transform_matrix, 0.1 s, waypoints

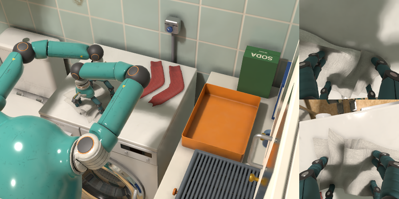R 436 -3 869, 5 -3 -100, 10 99 -3, 112, tips 0 -64 146, 12 65 145, -12 65 146. L 541 -10 869, -6 -2 -100, -11 -99 3, 114, tips 0 64 146, 12 -67 146, -12 -67 147. Base. Camera -564 -744 2181, 63 28 -72, 37 -93 -3
right matrix: -0.993 0.103 0.053 0.436 0.101 0.994 -0.032 -0.003 -0.056 -0.027 -0.998 0.869; gripper: 0.112; thumb: 0.000 -0.064 0.146; index: 0.012 0.065 0.145; middle: -0.012 0.065 0.146
left matrix: 0.992 -0.110 -0.058 0.541 -0.112 -0.993 -0.023 -0.010 -0.055 0.029 -0.998 0.869; gripper: 0.114; thumb: 0.000 0.064 0.146; index: 0.012 -0.067 0.146; middle: -0.012 -0.067 0.147
base: 0.000 0.000 0.000

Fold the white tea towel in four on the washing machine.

right matrix: -0.993 0.104 0.052 0.436 0.102 0.994 -0.039 -0.006 -0.056 -0.033 -0.998 0.868; gripper: 0.123; thumb: 0.000 -0.070 0.145; index: 0.012 0.070 0.146; middle: -0.012 0.070 0.146
left matrix: 0.992 -0.111 -0.059 0.541 -0.113 -0.993 -0.029 -0.012 -0.056 0.036 -0.998 0.868; gripper: 0.112; thumb: 0.000 0.064 0.145; index: 0.012 -0.064 0.147
base: 0.000 0.001 0.000
